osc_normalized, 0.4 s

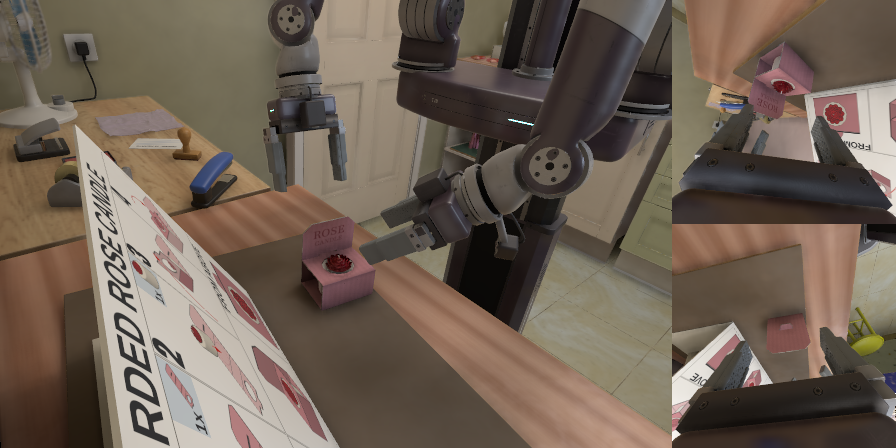R 439 -123 165, 9 31 -95, -96 28 0, 94. L 452 36 142, 25 -74 -62, 93 37 -7, 81. Base. Camera 849 313 434, -64 -58 -51, -70 72 5

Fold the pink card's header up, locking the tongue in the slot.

done
